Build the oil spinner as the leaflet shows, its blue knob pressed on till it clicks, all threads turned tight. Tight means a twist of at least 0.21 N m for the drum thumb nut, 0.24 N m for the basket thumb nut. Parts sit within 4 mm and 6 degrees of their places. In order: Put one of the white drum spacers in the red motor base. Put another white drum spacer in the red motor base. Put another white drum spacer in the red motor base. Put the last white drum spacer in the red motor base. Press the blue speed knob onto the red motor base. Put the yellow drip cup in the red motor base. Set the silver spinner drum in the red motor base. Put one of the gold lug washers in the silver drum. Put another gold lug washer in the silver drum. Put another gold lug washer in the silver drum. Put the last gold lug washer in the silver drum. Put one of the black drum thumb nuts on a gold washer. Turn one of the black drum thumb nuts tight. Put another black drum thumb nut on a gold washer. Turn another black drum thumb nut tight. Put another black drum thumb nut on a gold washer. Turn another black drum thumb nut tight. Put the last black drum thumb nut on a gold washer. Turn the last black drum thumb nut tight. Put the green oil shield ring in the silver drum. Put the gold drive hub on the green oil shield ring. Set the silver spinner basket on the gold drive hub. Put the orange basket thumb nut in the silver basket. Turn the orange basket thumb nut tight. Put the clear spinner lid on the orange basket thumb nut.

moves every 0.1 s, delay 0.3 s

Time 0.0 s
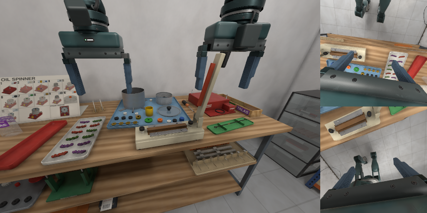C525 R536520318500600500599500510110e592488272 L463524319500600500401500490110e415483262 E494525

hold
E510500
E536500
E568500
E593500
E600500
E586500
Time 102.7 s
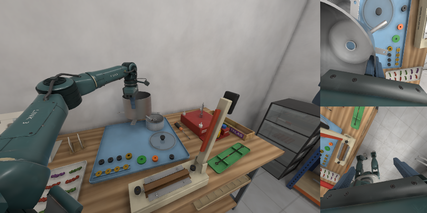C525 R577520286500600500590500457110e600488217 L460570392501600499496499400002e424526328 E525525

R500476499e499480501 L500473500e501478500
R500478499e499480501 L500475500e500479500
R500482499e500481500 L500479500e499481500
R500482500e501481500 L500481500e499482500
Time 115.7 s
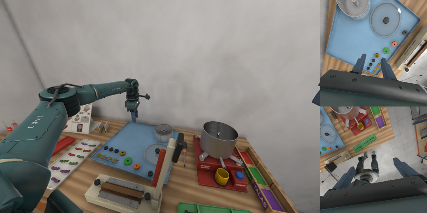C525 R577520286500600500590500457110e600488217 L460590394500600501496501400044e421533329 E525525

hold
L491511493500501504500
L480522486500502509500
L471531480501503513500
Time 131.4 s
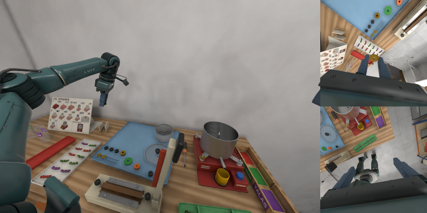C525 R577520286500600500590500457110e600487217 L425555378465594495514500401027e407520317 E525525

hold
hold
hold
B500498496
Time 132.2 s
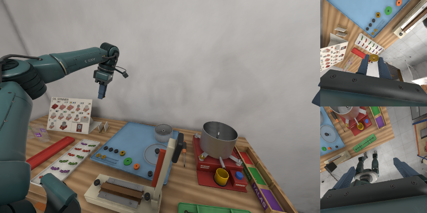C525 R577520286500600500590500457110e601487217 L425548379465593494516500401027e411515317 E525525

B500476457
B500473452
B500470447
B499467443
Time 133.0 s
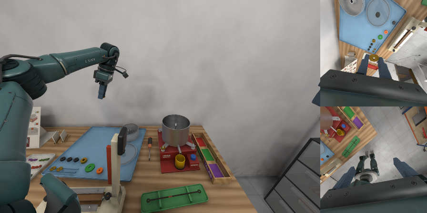C525 R577520286500600500590500457110e600487217 L425548379464593494516500401027e411515317 E525525

L500500499501500499500 B499464437
B499466439
B499467442
L498500500500500500500 B499469446
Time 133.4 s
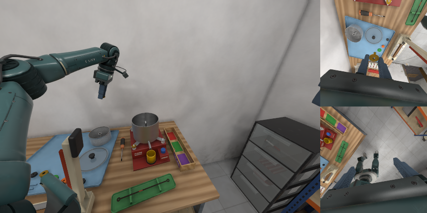C525 R577520286500600500590500457110e598487221 L425548379464593494516500401027e406515315 E525525

B500472450
B500476457
B500479464
B500483471
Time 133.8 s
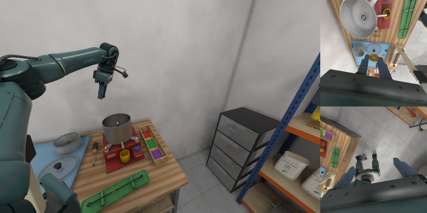C525 R577520286500600501590500457110e600488217 L424548379464593495516501401027e410515317 E525525

B500488478
L500500501 B500493486
hold
hold
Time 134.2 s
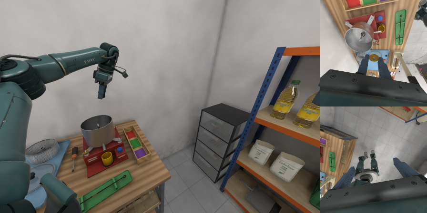C525 R577520286500600501590501457110e600488218 L424547379464593495516501401027e410515317 E525525

hold
hold
hold
L500516503500498500500
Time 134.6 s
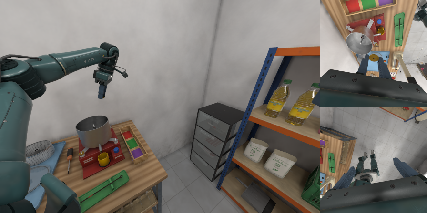C525 R577520286500600500590500457110e601488217 L425548379465593495516501401027e411515317 E525525

L500534506500497500500
L499549509500496500500
L500558510500495500500
L500562510500495500500
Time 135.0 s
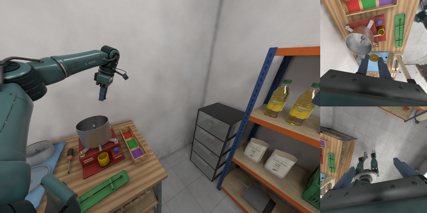C525 R577520286500600501590500457110e600487218 L425552380465593494518501402027e410516317 E525525

L499563511500496500500
L499563512
L499563511
L499560510
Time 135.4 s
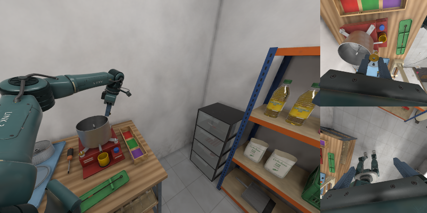C525 R577520286500600501590500457110e600487217 L424582385465593491526500403027e410527322 E525525

L499555509
L499544506
L500530502
L500514501
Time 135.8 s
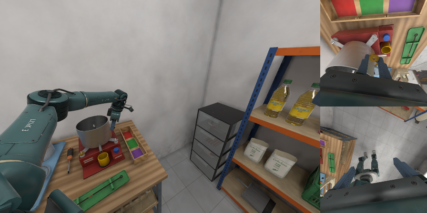C525 R577520286500600501590500457110e600487217 L424605389465593490526500403027e413536326 E525525

L500504500
hold
hold
hold
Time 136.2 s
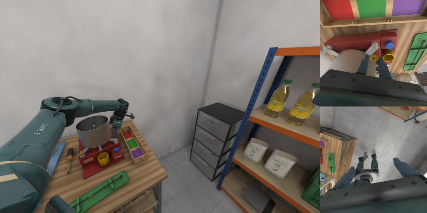C525 R577520286500600501590500457110e600488217 L424617390466593491526500403027e416542328 E525525

hold
L499508501
L498516502
L498516502
L499512501
L500509500
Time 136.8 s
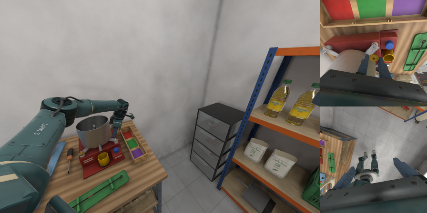C525 R577520286500600501590500457110e600488217 L424619390466593491526500403027e417544329 E525525

L500508500
L500505500
hold
hold
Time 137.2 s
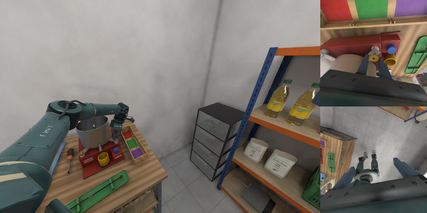C525 R577520286500600500590500457110e600487217 L423624390466593491526500403027e418546329 E525525

hold
hold
L500502500
L500504500500500500511
L501504500
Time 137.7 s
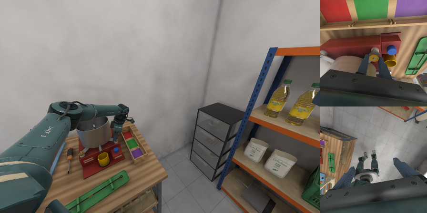C525 R577520286500600500590500457110e600487217 L423625390466593491526500403027e418547329 E525525

hold
L500500500
L500497500
L500484500
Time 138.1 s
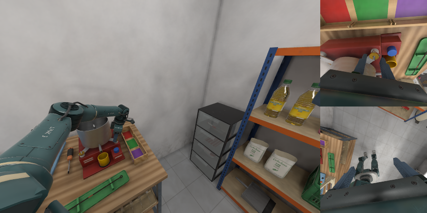C525 R577520286500600500590500457110e600487217 L423627390466593491526500403038e419547329 E525525

L500469500500500500506
L500455500500500501500
L499445500499500502500
L500440500499501502500
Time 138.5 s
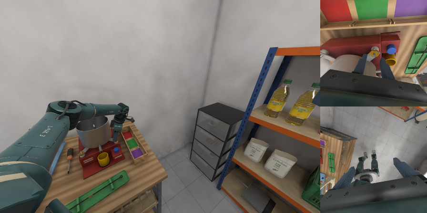C525 R577520286500600500590500457110e600487217 L423622390466593491526500403038e418546329 E525525

L500438500499502502500
L500438500499503502500
L499438500499503502500e506473496
L499438500499504502500
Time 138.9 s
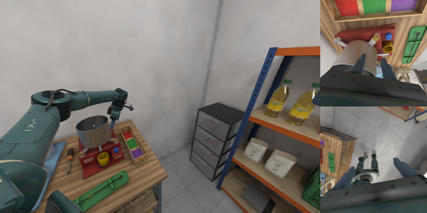C525 R577520286500600500590500457110e600487217 L423597390463593491524501403044e415536327 E525525

L500440500499505502500
L500444501499506503500
L499449501500505503500
L500460500500504501500
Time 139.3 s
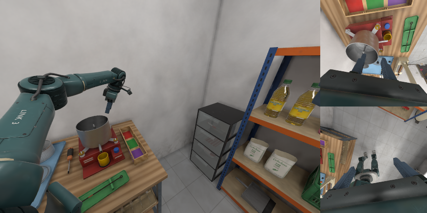C525 R577520286500600500590500457110e600487217 L423566390460591493518500402044e418523325 E525525

L500472500500503501500
L500487501
L500497501
hold
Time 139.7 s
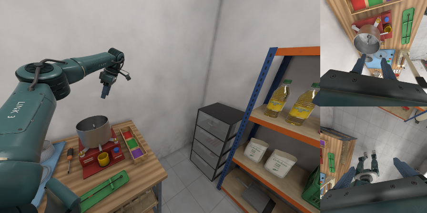C525 R577520286500600500590500457110e600487217 L423549390457590495512500401044e422517324 E525525

hold
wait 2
L500500500 B499502503
B495506513
B490511527
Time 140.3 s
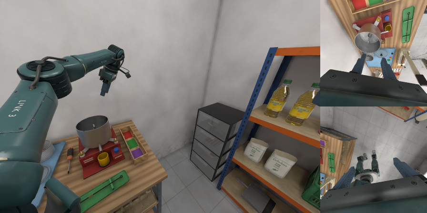C525 R577520286500600500590500457110e600487217 L423547391457590496511500401044e424516324 E525525

B485517541
B480522552
B476525561
B473528568
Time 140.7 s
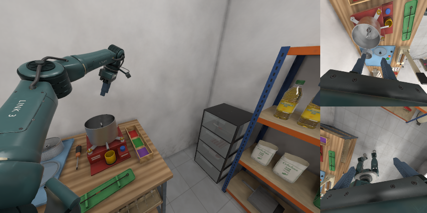C525 R577520286500600500590501457110e601487216 L423547391456590495511500401044e426516325 E525525

B472529571
B471530573
B472529571
B475526566
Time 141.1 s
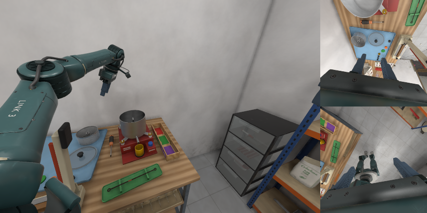C525 R577520286500600500590500457110e600487217 L423547391457590495511500401044e423516324 E525525

B478523558
B482519548
B486515536
B492509522
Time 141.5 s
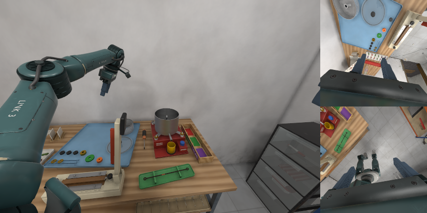C525 R577520286500600500590500457110e601487217 L423547391457590496511500401044e424516324 E525525

B497504509
hold
hold
hold
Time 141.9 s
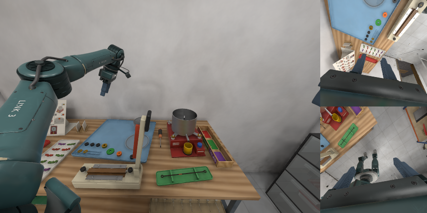C525 R577520286500600500590500457110e601487218 L423547391457590496511500401044e424516324 E525525

hold
L493513499
L486527498500501501500
L478538497
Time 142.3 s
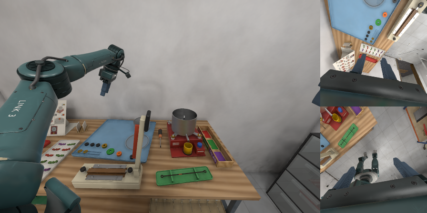C525 R577520286500600500590500457110e600487217 L423547391457590496511500401044e424516324 E525525

L474546496499501502500
L472550496499501502500
L472551497500501502500
L472551496500502502500
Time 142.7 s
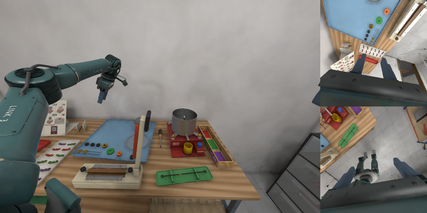C525 R577520286500600500590500457110e601487217 L414563389455589496510500400044e413522322 E525525

L471552496500503502500
L471552496500504502500
L472551496500505501500e483527493
L472551497500505502500
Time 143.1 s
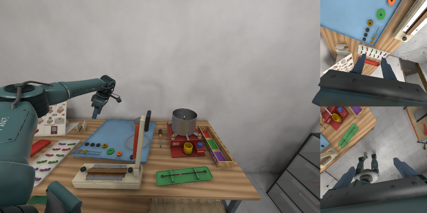C525 R577520286500600500590500457110e600487217 L401586388452588497507500400044e403532319 E525525

L471551497500505502500
L472551497500507502500
L472551497500507502500e494520496
L476548498501506501500
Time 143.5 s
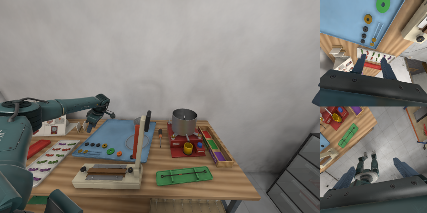C525 R577520286500600501590500457110e601488217 L391606387450586500500500400044e398540317 E525525

L481543499501504501500
L488534500500503501500
L494524500
L498513500
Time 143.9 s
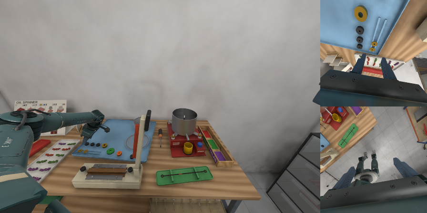C525 R577520286500600501590500457110e600487217 L379628385448585504491500400044e397548315 E525525

hold
hold
hold
hold
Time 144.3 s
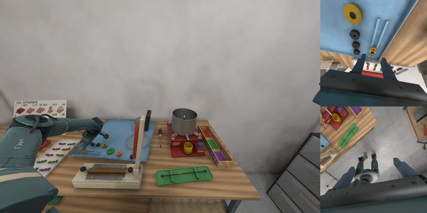C525 R577520286500600500590500457110e600487217 L376637385447585505489499401044e399553317 E525525

L495509501501500500500
L489519502
L488523502
L488520502
L491515501
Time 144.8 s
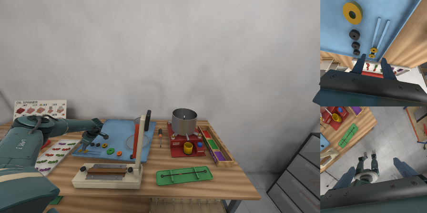C525 R577520286500600501590500457110e600487218 L374641386447585506489500401044e401555319 E525525

L493511501
L496507501
L497504500500500500460
L499502500500500500460
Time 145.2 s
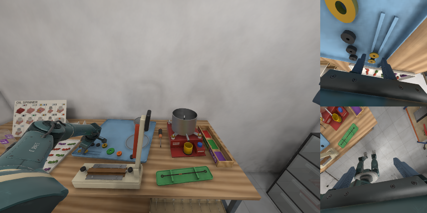C525 R577520286500600501590500457110e600487217 L370648387447585506489500401044e404561320 E525525

L500501501500500500461
L500500501
L500500500
hold
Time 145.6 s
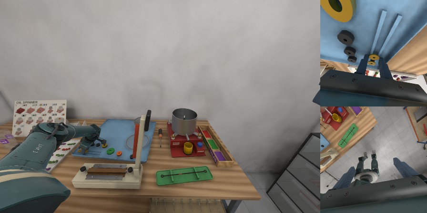C525 R577520286500600500590500457110e600487217 L369649387447585506489500401028e405562321 E525525

L500497500
L501485500
L502470500500499500500
L507456497500497500500
L512448496500496500500
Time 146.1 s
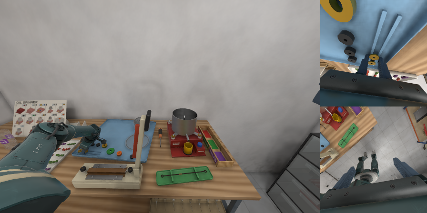C525 R577520286500600500590500457110e600487217 L369649387447585506489500401027e405562320 E525525

L515444496500496500500
L517442496500495500500
L517441496499495500500
L517442496499495500500e496484495
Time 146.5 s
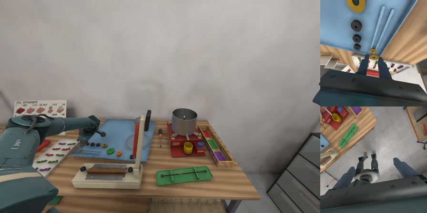C525 R577520286500600500590500457110e600487217 L372631386447585505492501400027e397551316 E525525

L517441496499496500500e498483496
L518441496499497500500e501484500
L518441496499497500500e503485500
L517442496e505484502
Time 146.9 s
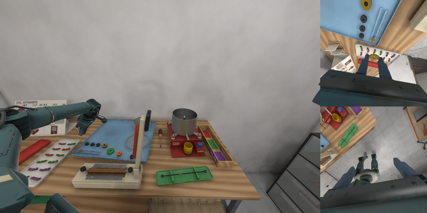C525 R577520286500600500590500457110e600487217 L380605384447585501499501400027e392544311 E525525

L517441497
L517442497
L517442497
L517444497e516466503
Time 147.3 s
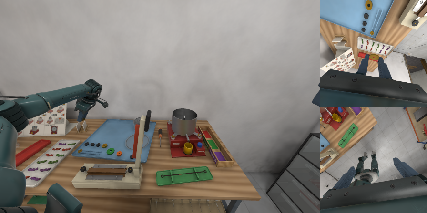C525 R577520286500600500590500457110e600487217 L387579382448585499503501400027e393537311 E525525

L516446498e520455499
L514449497e521456497
L511461498e519468498
L507474499e514479497
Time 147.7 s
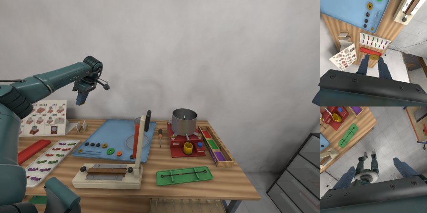C525 R577520286500600500590500457110e600487217 L396550381447585499503500400027e401521313 E525525

L503488500
hold
hold
hold
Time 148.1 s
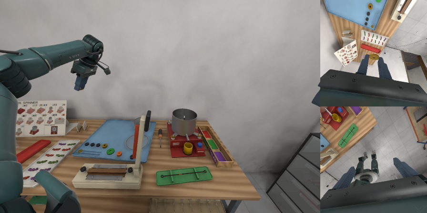C525 R577520286500600500590500457110e600487217 L400535380447585499503500400027e407510312 E525525

L500500500
L501500500
L501501500
hold
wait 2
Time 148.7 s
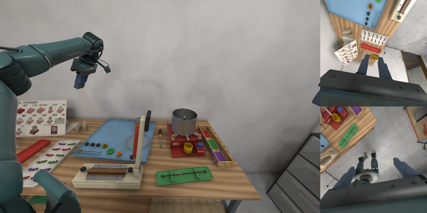C525 R577520286500600500590500457110e600487217 L400535380447585498503500400027e407511312 E525525

B502498497
B508494489
B516489477
B524483466
B531478455
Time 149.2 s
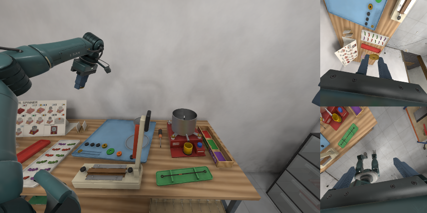C525 R577520286500600501590500457110e602487217 L400535380447585498503500400027e409511313 E525525

B538473446
B542468439
B546464432
B548463428
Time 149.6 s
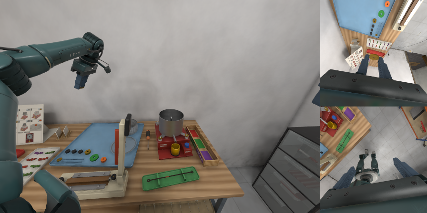C525 R577520286500600500590500457110e603487216 L400535380447585498503500400027e412511316 E525525

B550462426
B550462427
B549463428
B546465432
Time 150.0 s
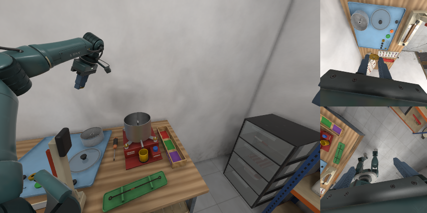C525 R577520286500600500590500457110e600487217 L400535380447585498503500400027e407511312 E525525

B542468438
B538471443
B532476453
B525481463
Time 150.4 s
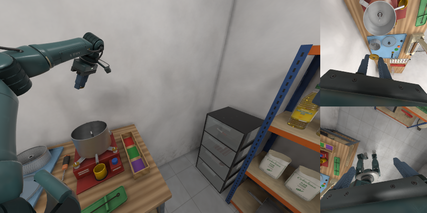C526 R577520286500600500590500457110e600487217 L400535380447585498503500400027e407511312 E525525

B518487474
B510494486
hold
hold
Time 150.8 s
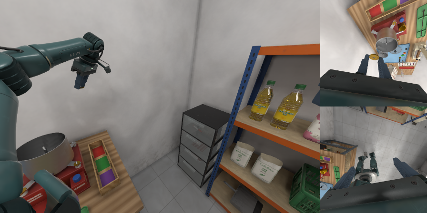C526 R577520286500600500590500457110e601487217 L400535380447585498503500400027e408511313 E525525

hold
hold
hold
hold
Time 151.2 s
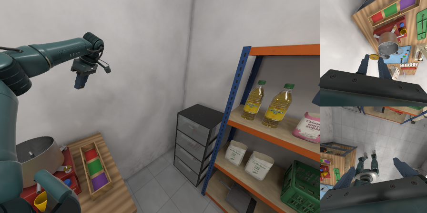C525 R577520286500600500590500457110e601487217 L400535380447585498503500400027e408511312 E525525

hold
E501500
E515503
E542510
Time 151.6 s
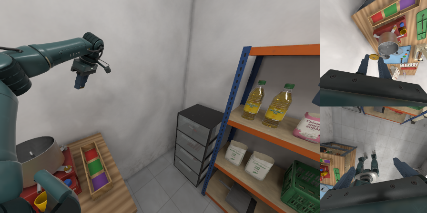C525 R577520286500600500590500457110e600487217 L400535380447585498503500400027e407511312 E525525

E576519
E606527
E626532
E633533
